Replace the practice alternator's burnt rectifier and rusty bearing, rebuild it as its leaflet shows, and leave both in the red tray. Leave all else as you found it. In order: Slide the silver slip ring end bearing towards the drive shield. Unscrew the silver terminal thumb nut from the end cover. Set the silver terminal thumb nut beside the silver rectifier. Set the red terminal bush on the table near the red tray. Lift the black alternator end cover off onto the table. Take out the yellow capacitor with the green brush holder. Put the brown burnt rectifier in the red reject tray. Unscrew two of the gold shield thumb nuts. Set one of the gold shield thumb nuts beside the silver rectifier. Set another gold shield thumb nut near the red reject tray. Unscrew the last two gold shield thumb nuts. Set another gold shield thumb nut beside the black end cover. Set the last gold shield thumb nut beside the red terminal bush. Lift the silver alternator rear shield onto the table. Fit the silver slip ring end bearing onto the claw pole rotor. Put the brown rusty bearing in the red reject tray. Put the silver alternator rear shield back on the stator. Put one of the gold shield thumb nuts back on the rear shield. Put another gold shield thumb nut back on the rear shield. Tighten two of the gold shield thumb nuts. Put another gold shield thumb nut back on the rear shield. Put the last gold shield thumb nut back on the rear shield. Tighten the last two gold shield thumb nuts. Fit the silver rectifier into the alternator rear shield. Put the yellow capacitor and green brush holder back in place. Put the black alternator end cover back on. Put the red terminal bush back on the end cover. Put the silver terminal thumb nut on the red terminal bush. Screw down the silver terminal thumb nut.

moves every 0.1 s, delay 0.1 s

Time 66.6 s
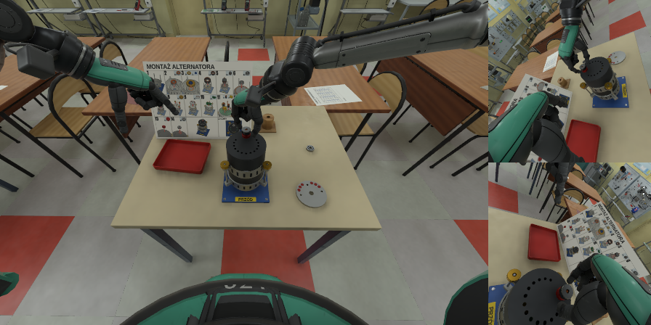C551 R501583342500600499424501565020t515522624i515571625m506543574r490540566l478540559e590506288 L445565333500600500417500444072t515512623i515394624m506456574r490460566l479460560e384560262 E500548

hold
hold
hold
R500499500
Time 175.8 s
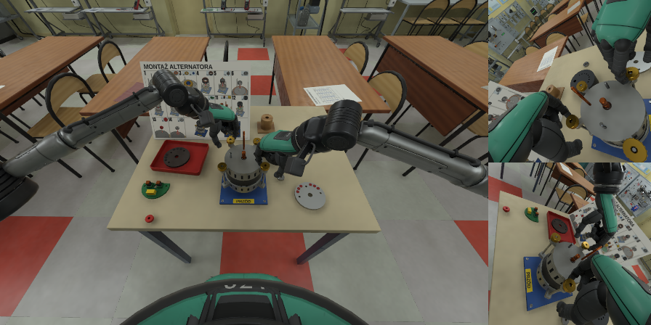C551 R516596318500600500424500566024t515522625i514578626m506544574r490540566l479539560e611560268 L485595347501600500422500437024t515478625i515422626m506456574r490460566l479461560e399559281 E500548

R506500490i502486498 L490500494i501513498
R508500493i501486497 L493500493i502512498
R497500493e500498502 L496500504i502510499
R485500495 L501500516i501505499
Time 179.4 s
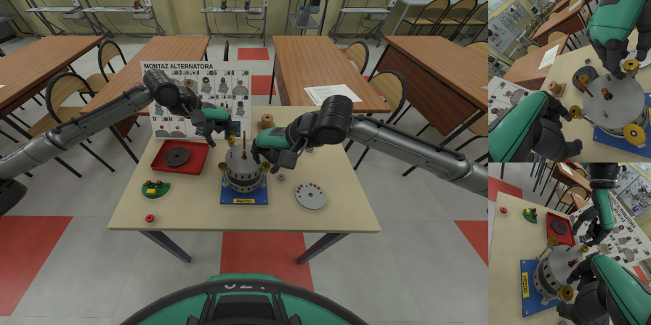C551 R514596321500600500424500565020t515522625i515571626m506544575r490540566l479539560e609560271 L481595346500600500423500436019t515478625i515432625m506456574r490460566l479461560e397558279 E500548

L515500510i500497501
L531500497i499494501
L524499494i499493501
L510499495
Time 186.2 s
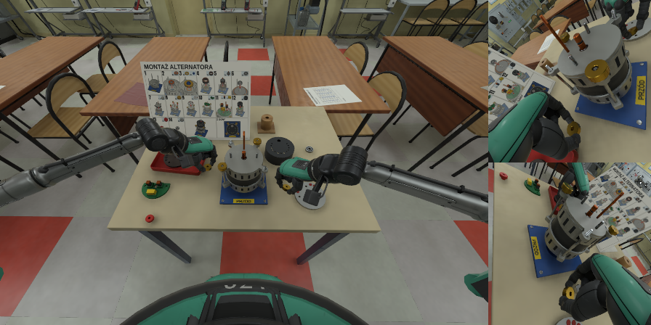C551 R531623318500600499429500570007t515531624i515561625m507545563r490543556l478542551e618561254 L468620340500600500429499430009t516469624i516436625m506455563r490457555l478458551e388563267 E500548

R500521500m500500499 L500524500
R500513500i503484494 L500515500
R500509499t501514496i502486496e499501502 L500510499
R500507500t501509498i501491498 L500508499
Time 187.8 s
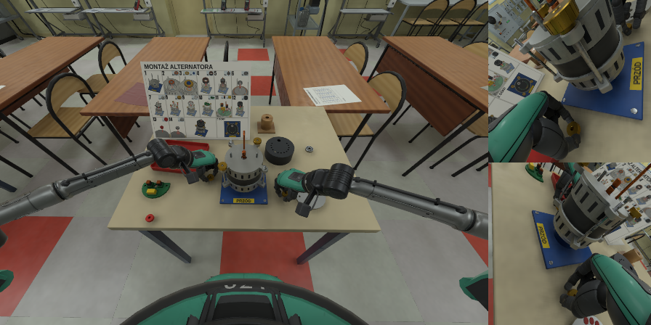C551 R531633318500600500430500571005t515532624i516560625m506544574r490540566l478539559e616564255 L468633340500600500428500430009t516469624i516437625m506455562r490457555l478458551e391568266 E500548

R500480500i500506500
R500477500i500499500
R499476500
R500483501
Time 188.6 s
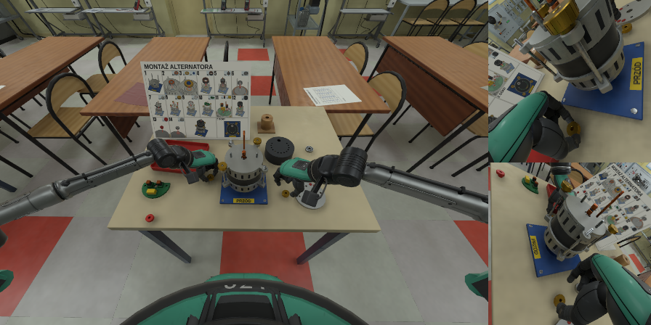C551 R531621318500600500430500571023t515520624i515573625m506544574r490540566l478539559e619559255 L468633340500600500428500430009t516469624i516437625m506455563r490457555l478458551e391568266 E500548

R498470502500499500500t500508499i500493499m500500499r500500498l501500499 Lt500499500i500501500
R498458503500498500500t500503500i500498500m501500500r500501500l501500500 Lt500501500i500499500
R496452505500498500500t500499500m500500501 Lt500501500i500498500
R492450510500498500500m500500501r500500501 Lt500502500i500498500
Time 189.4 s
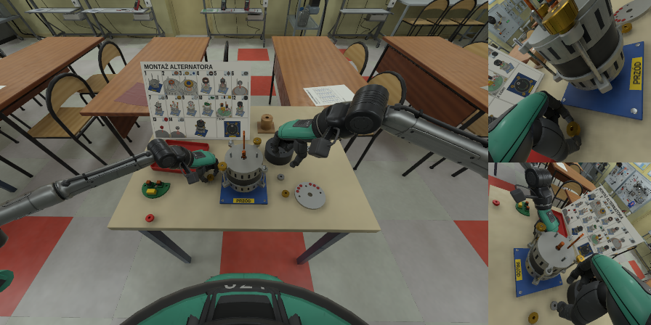C551 R525592326500600500426500568020t515522624i516571625m506544574r490540566l479539559e614555266 L468633340500600500428500430015t516474624i516433625m506455563r490457556l478459551e391568267 E500548

R468498541500498500500 L500479500t500504500i499493500m500500506r500500504
R473501534501498501500 L499472501t500499500i499500500m500500506r500500504l500500503
R480503525 L500469500500501500500i500503500r500500502l500500502
R490503514501500500500 L500462500i500504500r500500502l500500502
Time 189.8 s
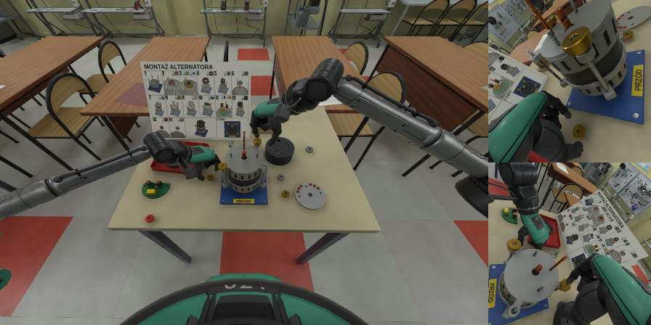C551 R512590342500600499424501565020t515522624i516571625m506544574r490540566l479539559e600559282 L468626340500600500429500430027t515481624i515423625m506456571r490459563l478461557e389565266 E500548

L500454500500502500500m500500501r500500502
L500449500500502500500
L502448498500502500500r500501501e496481507
R500500500 L507450493499503500500r500501501
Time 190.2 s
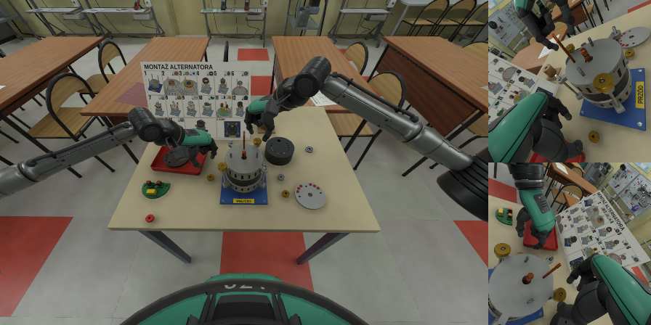C551 R509591346500600500424500565020t515522624i516571625m506544574r490540566l479539559e596559284 L468607340500600501427501432023t515479624i515426625m506456574r490459565l478461559e387559267 E500548

L513456486499503500500
L524471475500503500500
L532487467500503500500
L530497469
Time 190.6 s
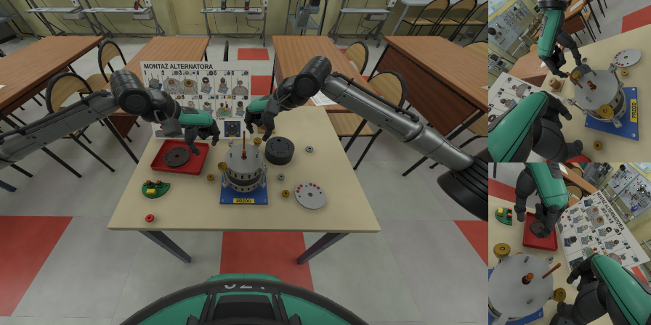C551 R509590346500600500424500565020t515522624i516571625m506544574r490540566l479539559e596559284 L474589333500600501424501435023t515479624i515426625m506456574r490460566l478461559e387554270 E500548

L523501477499501500500
L512502488
L504501496
hold
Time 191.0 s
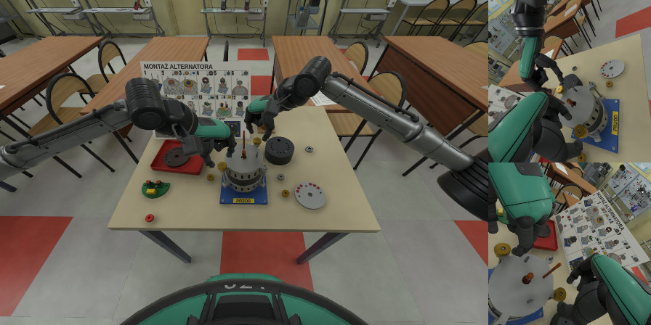C551 R509591346500600500424500565020t515522624i516571625m506544574r490540566l479539559e596559284 L484589323500600500423500436023t515479624i515426625m506456574r490460566l478461559e389556273 E500548

hold
R501508500 L501508499t500498500i500502500
R501516501500499500500 L501515499t500497500i500503500
R500517501 L501517500t500491499i501508499m500500498r500500498l501500499
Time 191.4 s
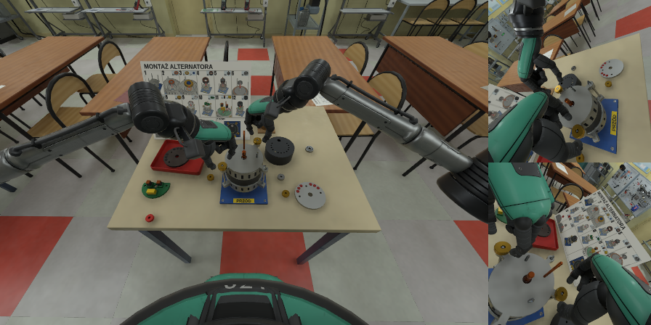C551 R510593346500600500424500565020t515522624i516571625m506544574r490540566l479539559e596560284 L484591323500600500423500436022t515479624i515427625m506456574r490460566l478461559e389556273 E500548

R499514500 L500514501t500499500i500501500m500500501r499500500l501500501
R500509500 L500509500t500502500m500500501r500500501
Lr500500501
hold
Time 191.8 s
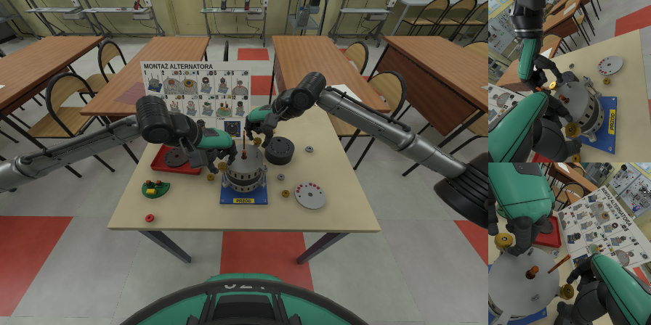C551 R509598347500600500424500564020t515522624i516571625m506544574r490540566l479539559e596562283 L484596323500600500423500436018t515477624i515431625m506457574r490460566l479461560e390559272 E500548

Li500497501
R501499500
R507498503 Li499497501
R513496505 L500501498
R514497500 L503500493i499497501
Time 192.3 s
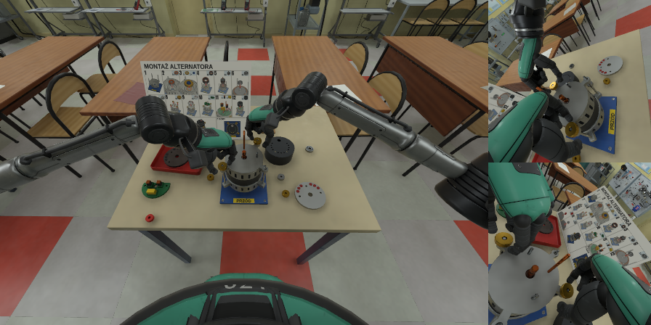C551 R511598347500600500423500564020t515522624i516571625m506544574r490540566l479539559e597562283 L484596323500600500423500436020t515478624i515430625m506457574r490460566l479461560e389559271 E500548

R511499492 L504499487
R502500491e507497495 L498499486i500498500
R495500494500500500500 L491499491
R492500493i501493499 L491499499i500500499
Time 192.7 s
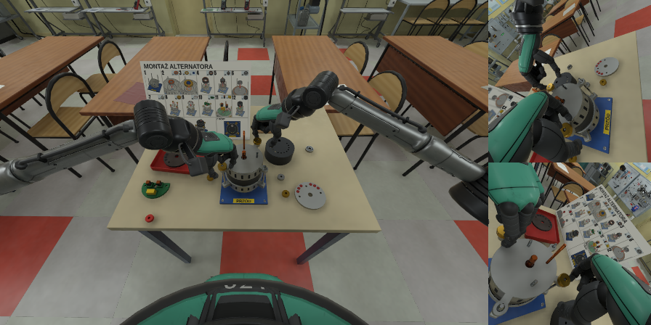C551 R514597346500600500424500565023t515522624i514577626m506544574r490540566l479539559e600561280 L484596319500600500423500436021t515478624i515427626m506456574r490460566l479461560e388558270 E500548

R493501492i501492499 L495500505i500502499
R494501491i501490499 L496499508
R495500490i502488499 L494499508i500505500
R498500488i502486498 L492499507i500506500
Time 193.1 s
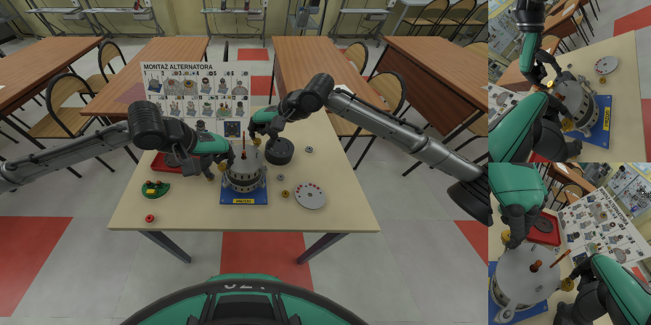C551 R512597344499600501424499565024t515522624i514579626m506544574r490540566l479539559e599561280 L482596320500600500423500437023t515478624i515424625m506456574r490460566l479461560e387558269 E500548

R502501488i502485498 L491499506i500508499
R506501490i502484498 L490500503i500510499
R508500494i501485498 L490500499i500512498
R497499493 L492500494i501513498
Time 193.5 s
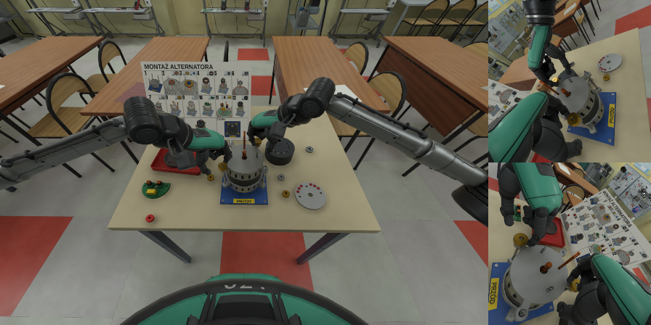C551 R512597339500600500423500564020t515522624i516570625m506544574r490540566l479539559e602561279 L479596323500600500423500436024t515478624i514422626m506456574r490460566l479461560e386557267 E500548

R485500495i499498500 L493500493i502513498
R487500516i499507501 L494500503500501500500i502514498
R498498535i499509501 L499499513i502513498
R513498523i499508501 L519499508i501506499e514505519
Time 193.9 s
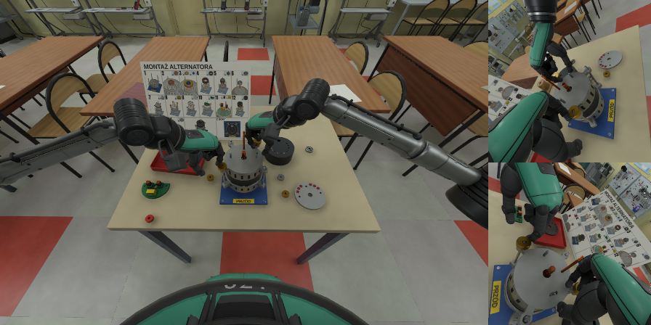C551 R509598341500600500424500564016t515522624i516563624m506544574r490540566l479539559e598562281 L476596323500600500423500436019t515478624i515432624m506457574r490460566l479461560e384555265 E500548

R523500502i499505501 L537499495i500495501e520509523
R515500493i500502500 L524499482i499492502e508505508
R500499493 L501499475i500493501
R492499492i501496499 L489499487i500496501
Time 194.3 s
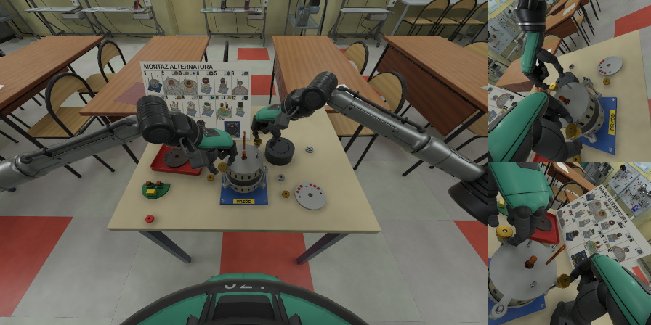C551 R514597345500600500424500565022t515522624i515575626m506544574r490540566l479539559e600561279 L485596321500600500422500437019t515478624i515432625m506456574r490460566l479461560e389558271 E500548

R490499492i501493500 L492499501i500499500
R492500491i502491500 L495500508
R496501490i502489499 L495500509
R499501489i502487499 L493500508i499505499
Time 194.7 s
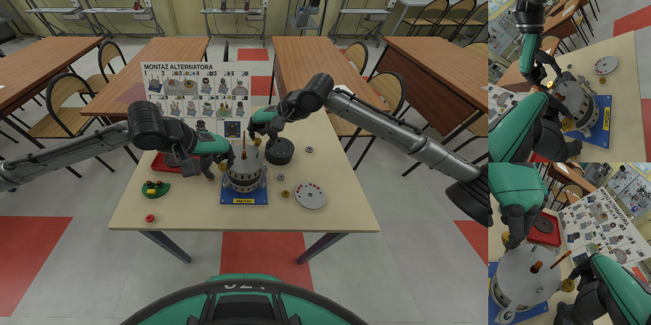C551 R512597344500600500424499565024t515522624i514579626m506544574r490540566l479539559e599562281 L482596320500600500422500437023t515478624i516424626m506456574r490460566l479461560e387557269 E500548

R502501489i502486498 L491500506i499507499
R506500491i501485498 L489500503i499509499
R508500493i500486498 L489500499
R497500493 L491500494i501512499
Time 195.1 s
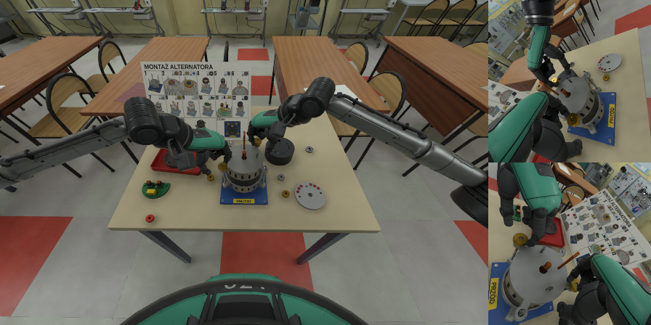C551 R512597340499600500423499564020t515522624i516571625m506544574r490540566l479539559e601562279 L479596323500600500422500437024t515478624i514422626m506456574r490460566l479461560e386556268 E500548

R485500495 L493500493i502513498
R487499516i499505501 L494500504i502514498
R499499535i499508501e485495515 L498500513i502514498
R513499523i499508501 L519499508i501506499
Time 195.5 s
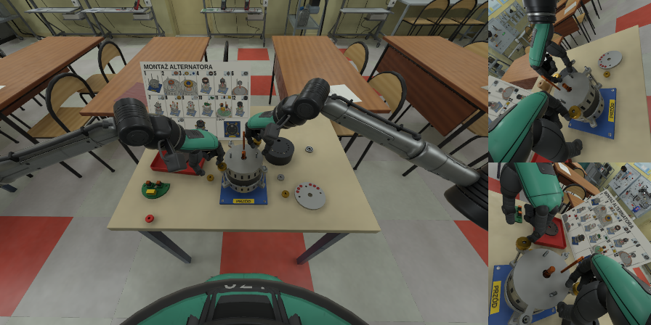C551 R509597341500600500424500564017t515522624i516563624m506544574r490540566l479539559e598563281 L476596323500600500423500436019t515478624i515431625m506457574r490460566l479461560e384555265 E500548

R522499502i500505500 L537500495i500496501
R515500493i500502500 L524499482i500493501
R501499493 L501498476i500494501
R492499492i500495500 L489499487
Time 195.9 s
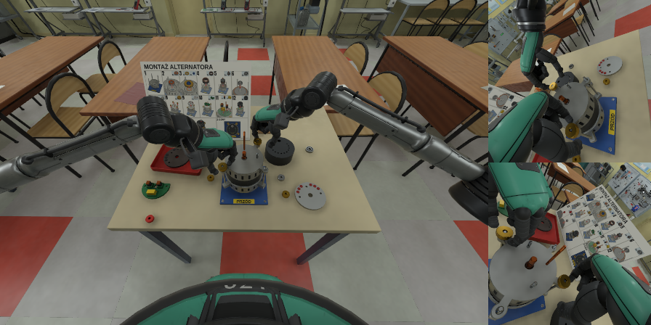C551 R514597346500600500424500565023t515522624i515576626m506544574r490540566l479539559e600561280 L485596321500600500422500437019t515478624i515432625m506456574r490460566l479461560e389558271 E500548

R491500492i501493500 L492500501
R492500491i502491499 L495500508
R496501490i502488499 L495500509i499503500
R499501489i502487498 L493500507i499506499
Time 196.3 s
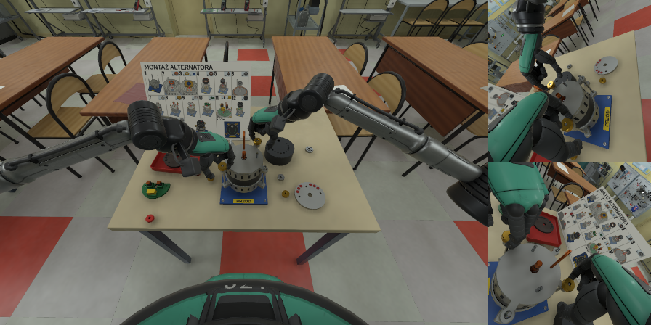C551 R512597344500600500424499565024t515522624i514579626m506544574r490540566l479539559e600561281 L482596320500600500422500437023t515478624i516424626m506456574r490460566l479461560e387557269 E500548

R502500489i502486498 L491500505i499507499
R506500490i502484498 L489500503i499509499
R508500493i501485498 L489500500i500511499
R497500493 L492500495i501512498
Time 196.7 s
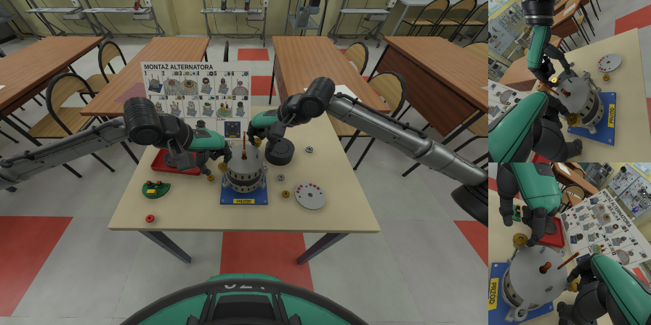C551 R512597340499600500423500564021t515522624i516571625m506544574r490540566l479539559e601561279 L479596322500600501422500437024t515478624i514422626m506456574r490460566l479461560e386557267 E500548

R485500495i499497499 L494500493i502513498
R487499516i499506501 L494500503i502513498
R498498535i499509501 L498500513i502513498
R513498523 L519499508i501506499
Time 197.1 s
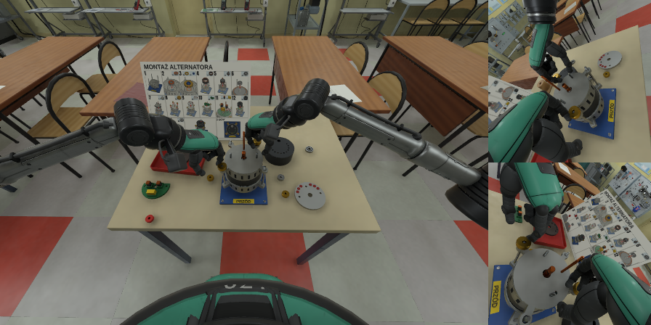C551 R509597341500600500424500564016t515522624i516563624m506544574r490540566l479539559e598562281 L476596323500600500423500436019t515478624i515431625m506457574r490460566l479461560e384555265 E500548

R522500502i499505501 L537500495i500496501e520510524
R515500493i499502501 L524499482i500493501
R501500492 L501499476i500494501
R492499493i501495499 L489499487
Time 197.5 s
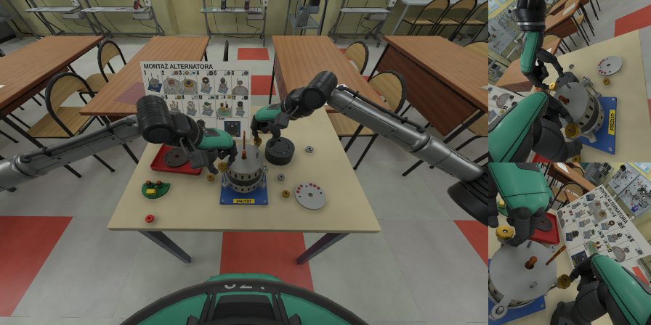C551 R514597345500600500424500565023t515522624i515576626m506544574r490540566l479539559e599561280 L485596321500600500422500437019t515478624i515432625m506456574r490460566l479461560e389558271 E500548

R491499492i501493499 L492499501
R492500491i502491499 L495500508i500502500
R496500491i502488499 L495500509
R499500489i502487498 L493500508i499505499
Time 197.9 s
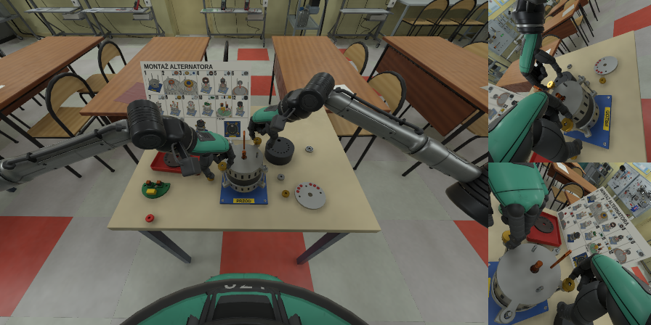C551 R512597344500600500424500565024t515522624i514579626m506544574r490540566l479539559e599562280 L482596320500600500422500437023t515478624i516424626m506456574r490460566l479461560e387557269 E500548

R502500488i502485498 L491500506i499507499
R506500490i502484498 L489500502i499508499
R508500493i501485498 L489500499i500510499
R497500493e501497500 L491500495i501512499
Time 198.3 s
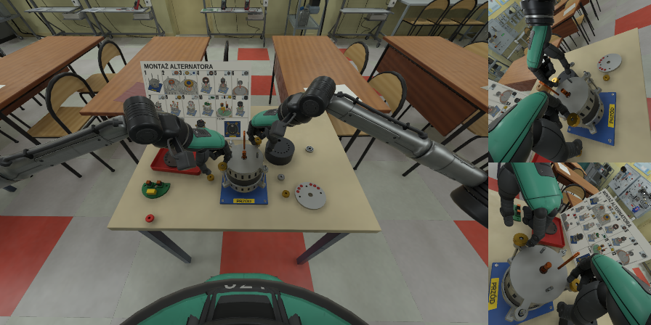C551 R512597339500600500423500564020t515522624i516571625m506544574r490540566l479539559e601562279 L479596322500600500423500437024t515478624i514422626m506456574r490460566l479461560e386556268 E500548

R484500495i500498499 L493500493i502513499
R487499512i499506501 L494500503i502514498
R498499529i499509502 L498500513i502514498
R502498524 L515499509i501506499
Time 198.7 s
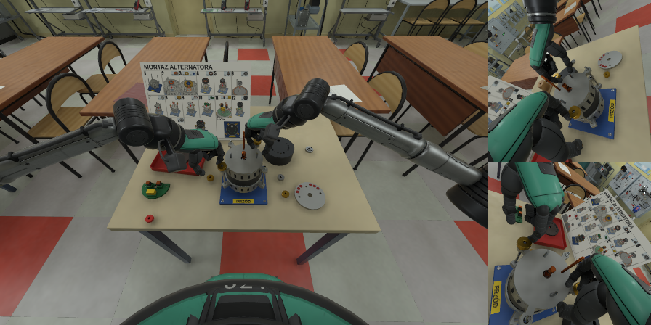C551 R509597340500600500424500564017t515522624i516564624m506544574r490540566l479539559e599562281 L476596323500600500423500436020t515478624i515430625m506457574r490460566l479461560e384555265 E500548

R502499510i499504501 L531500497i500496501
L526500493i500493501
Li500493501
R500499498 Li500496500
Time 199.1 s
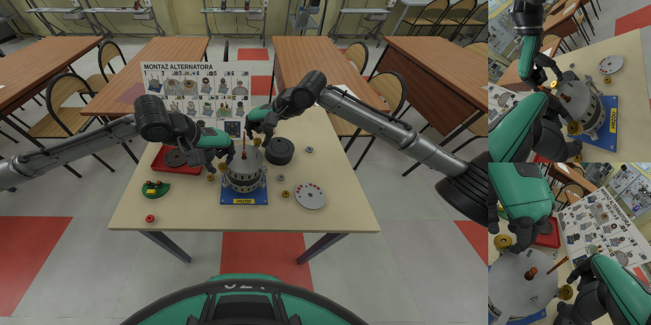C551 R509597346500600500424500564020t515522624i515571626m506544574r490540566l479539559e596561283 L484596323500600500423500437019t515478624i515432625m506456574r490460566l479461560e389558271 E500548

hold
hold
hold
L501500501
